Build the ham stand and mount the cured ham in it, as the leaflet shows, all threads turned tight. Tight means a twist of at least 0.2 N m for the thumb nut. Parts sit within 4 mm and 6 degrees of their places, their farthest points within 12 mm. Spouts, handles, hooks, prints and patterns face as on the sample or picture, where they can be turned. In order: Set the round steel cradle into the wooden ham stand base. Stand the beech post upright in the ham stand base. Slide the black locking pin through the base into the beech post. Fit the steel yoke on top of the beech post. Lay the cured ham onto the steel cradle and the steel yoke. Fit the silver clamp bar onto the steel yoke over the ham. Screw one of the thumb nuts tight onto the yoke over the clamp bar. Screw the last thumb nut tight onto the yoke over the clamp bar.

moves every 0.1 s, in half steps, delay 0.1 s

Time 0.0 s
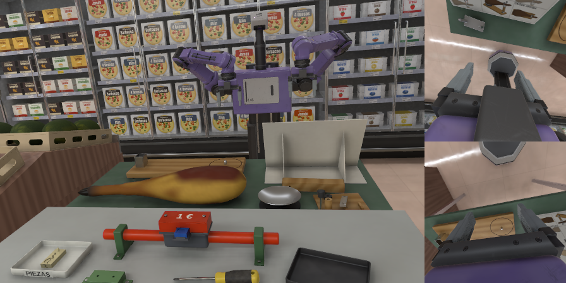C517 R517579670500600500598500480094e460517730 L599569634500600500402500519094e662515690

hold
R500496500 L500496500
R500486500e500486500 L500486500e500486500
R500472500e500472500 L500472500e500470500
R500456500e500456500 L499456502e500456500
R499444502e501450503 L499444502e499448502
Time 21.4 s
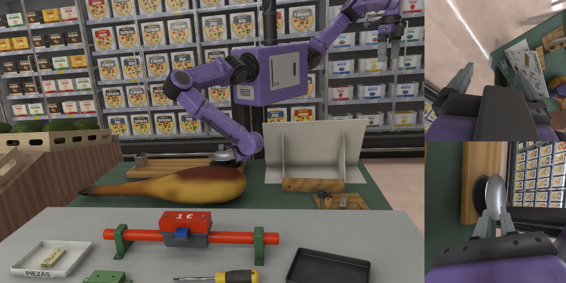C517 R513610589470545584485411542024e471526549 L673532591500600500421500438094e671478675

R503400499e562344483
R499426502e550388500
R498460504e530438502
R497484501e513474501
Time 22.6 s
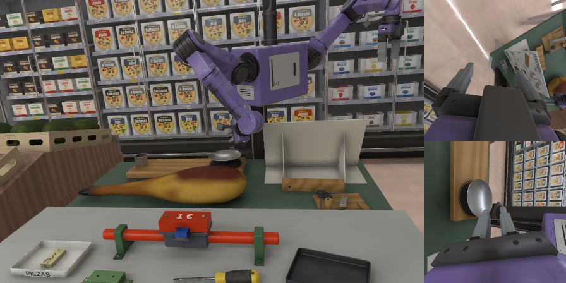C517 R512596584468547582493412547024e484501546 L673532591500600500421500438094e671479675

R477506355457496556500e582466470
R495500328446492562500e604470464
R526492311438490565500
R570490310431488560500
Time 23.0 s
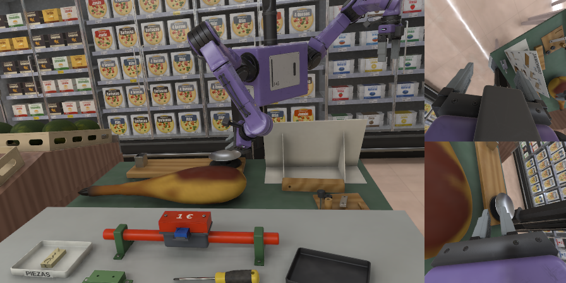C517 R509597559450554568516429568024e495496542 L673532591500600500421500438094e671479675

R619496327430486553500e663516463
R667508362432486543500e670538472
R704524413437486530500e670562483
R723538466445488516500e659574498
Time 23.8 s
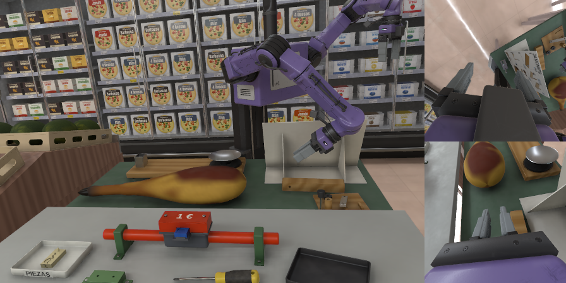C517 R570604533423561521523496597024e551512537 L674532591500600500421500438094e671478675

R597528567492504494500e550552521
R557518546496504494500e529532513
R526508522
hold
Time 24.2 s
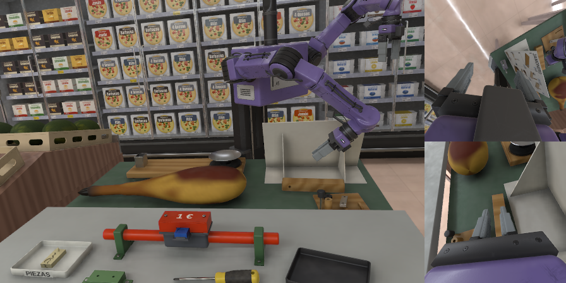C517 R587609544426564520526500597024e562522541 L674532591500600500421500438094e671478675

hold
hold
hold
R499528502500500500540
R499554502500500500540
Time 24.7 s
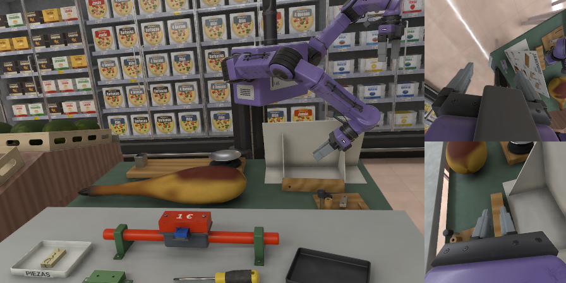C517 R587609544426564520526500597024e562522541 L673532591500600500421500438094e671478675

R497552501500500500540
hold
R500506500
hold
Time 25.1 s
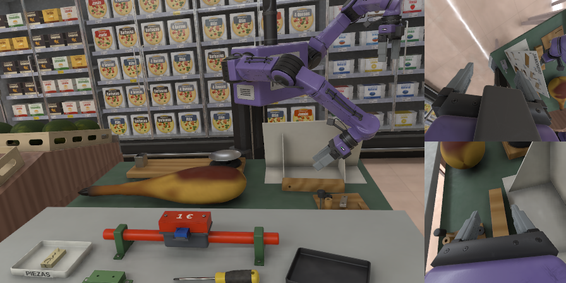C517 R587617545426564520526500597070e563528542 L674532591500600500421500438094e671478675

hold
R499508502
R497518501
R495536502500502500500
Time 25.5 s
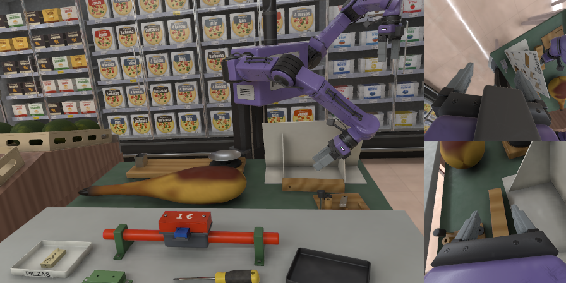C517 R587617545426564520526500597070e563528542 L673532591500600500421500438094e671478675

R493548501
R491558505
R490560504
R490556504
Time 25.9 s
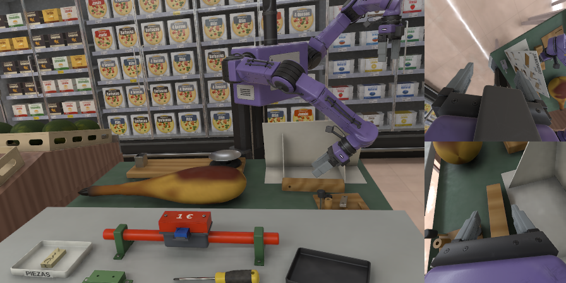C517 R586626545426564521527500596070e564536543 L673532591500600500421500438094e671478675

R490546502
R493532501
R496522500
hold
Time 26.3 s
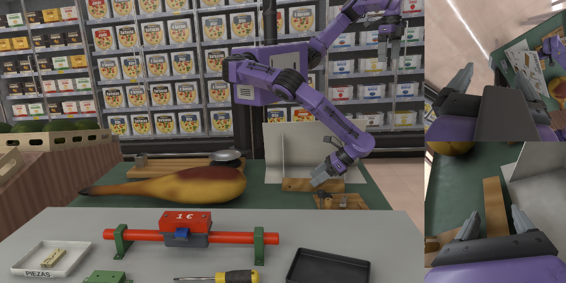C517 R585633546426564521527500596070e565541544 L673532591500600500421500438094e671478675

hold
hold
R499500502500500500460
R499500502500500500460
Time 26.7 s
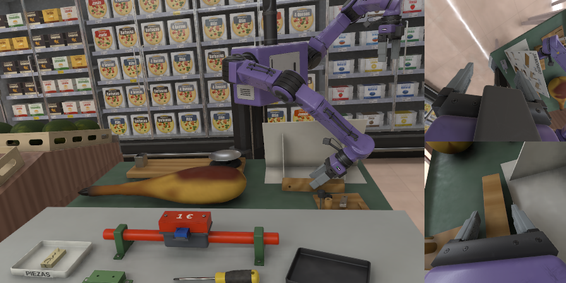C517 R584635546426564521527500596070e565542544 L673532591500600500421500438094e671478675

R500500500500500500460
R500500500500500500460
R500500500500500500490
R500500500500500500490
R500500500500500500490
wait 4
R500490500
R500480500
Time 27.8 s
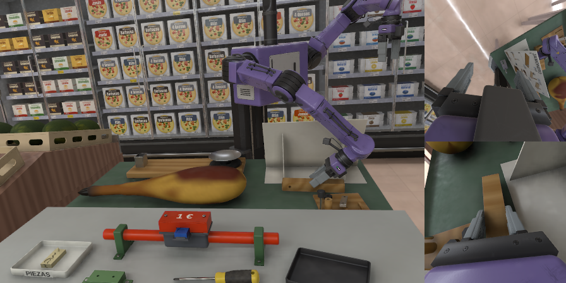C517 R584635546426564520527500596045e565542544 L673532591500600500421500438094e671478675

R500458500
R500442500
R495428496
R489424491
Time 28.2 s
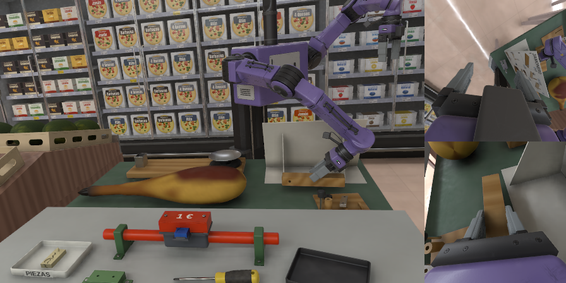C517 R584626546426565520527500596045e562534541 L674532591500600500421500438094e671478675

R474420480
R459418469
R444416459
R438414452
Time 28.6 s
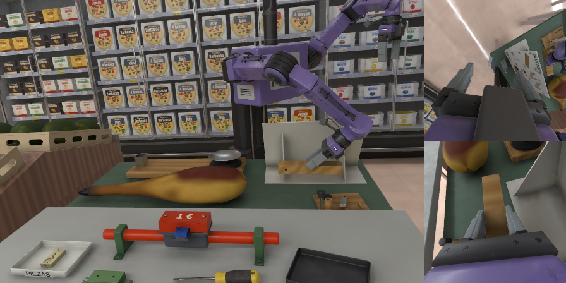C517 R578612541427565520527500596045e554522537 L674532591500600500421500438094e671478675

R434416450
R438420452
R451436462
R465454474
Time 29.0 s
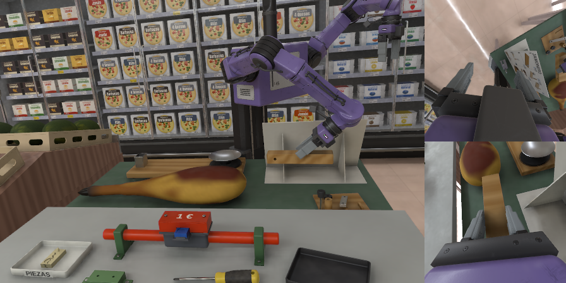C517 R568599533427565521527500596045e545512535 L673532591500600500421500438094e671478675

R482476486
hold
R498496499
hold
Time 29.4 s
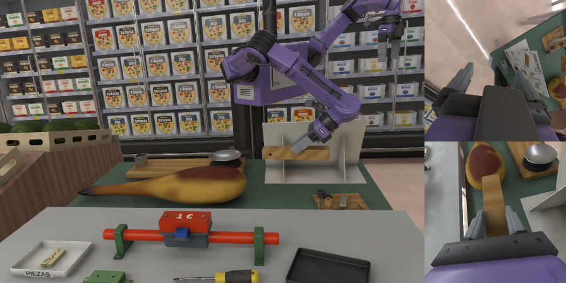C517 R565595530426565521527500596045e541507535 L673532591500600500421500438094e671478675

hold
R500498500
B497500496
B491500488
B484500478
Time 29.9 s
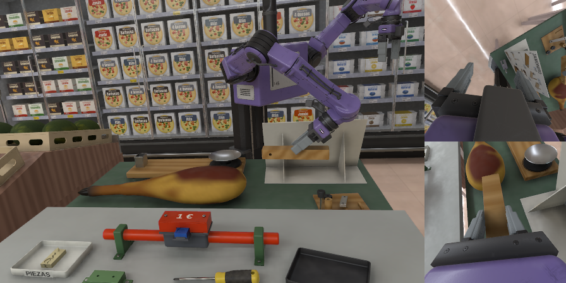C517 R564595531426564521527500596045e539507536 L673532591500600500421500439094e671478675

R494496504 L494496504 B477501469
B471501461
L492496503 B465501453
B459502447
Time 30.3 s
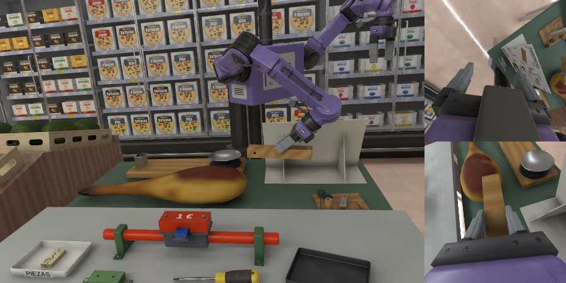C517 R546595539429564528537500593045e520507548 L660532588500600500415500447094e666478672

L499500502 B454503438
R498498504 B450503433
B446504429
B443504425
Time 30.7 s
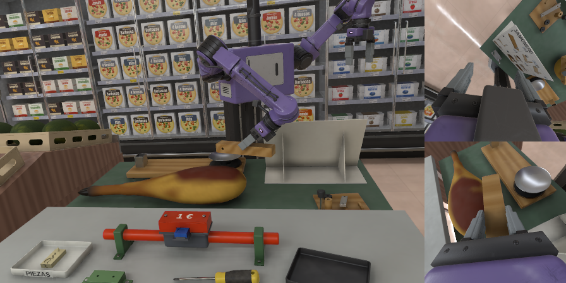C517 R514595560435564541553500585045e489507575 L636532587500600500407500463094e656478668

R498496504 B440505421
L500498504 B438505419
B437505417
B437505416
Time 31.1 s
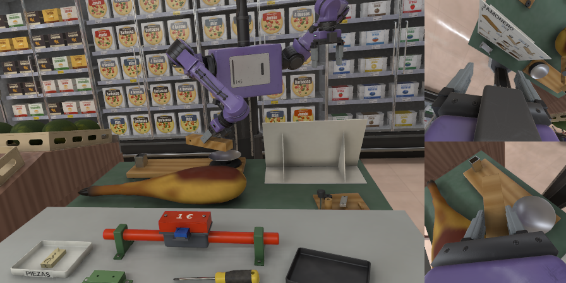C517 R484595590445564553569500572045e465507605 L609532592500600500401500483094e647478667

B437505416
B437505417
B439505420
B441505423
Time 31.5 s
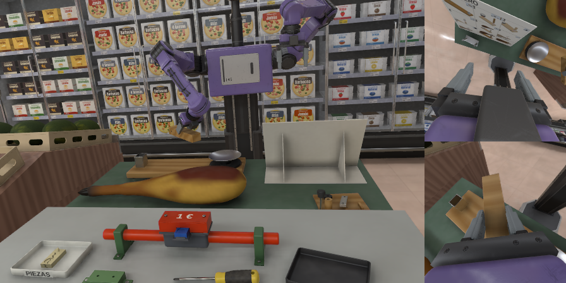C517 R455595639462565566586500550045e439507665 L575532607500600500401500511094e631478669

B444504427
B448504433
B453504438
R503498497 B458503444
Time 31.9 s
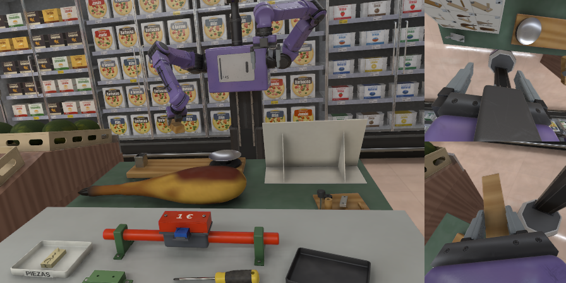C517 R442595682477565573595500531045e432507708 L552532624500600500405500532094e620478672

L502502496 B463503453
B468502460
L504502495 B474502468
R502498496 B481501477
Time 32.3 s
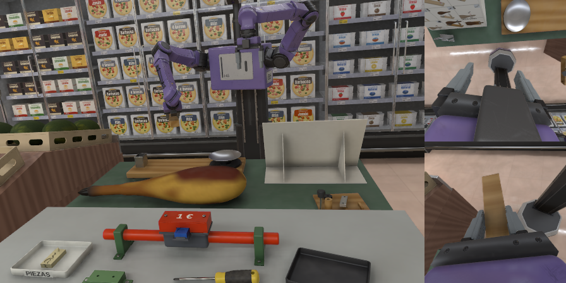C517 R439595708486565575598500518045e432507731 L541532637500600500410500544094e616478675

R502498494 B488501485
R501498492502500501500 L502502494
B503501494
B514501486
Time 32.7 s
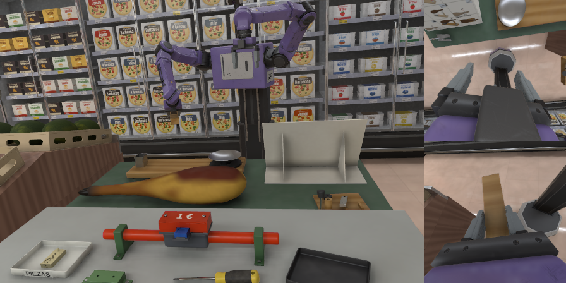C517 R440595718489565576599500514045e434507740 L538532642500600500412500548094e614478677

B525500473
R496502498 B536499459
L489502495 B546498449
R492504499501502498500 L488502497 B555497444
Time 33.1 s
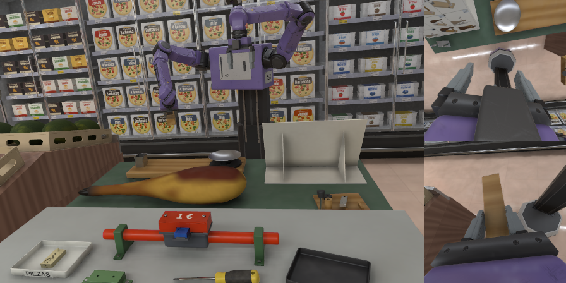C517 R431594715494564576600501507045e425507738 L525532633499600500415500553094e600478660

B561497439
B565496435
B568495433
B570495432
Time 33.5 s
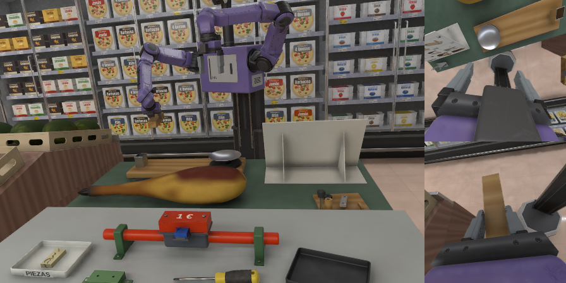C517 R412595713506564576600500492045e411507737 L493532619500600500424500565094e575478638

B568495436
B565495440
B559495445
B552496454
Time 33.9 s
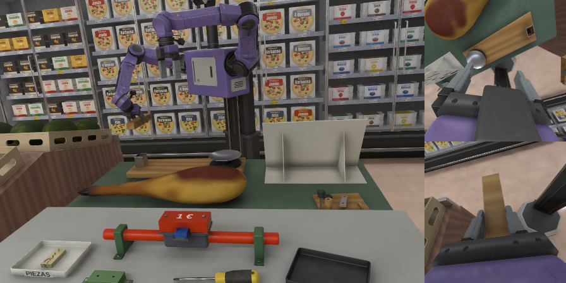C517 R385595717522564574596500472045e388507741 L445533607500600500439500579094e525478607

B543497463
B533497474
R506494501 B522498483
R507494499 L511496500 B511498494
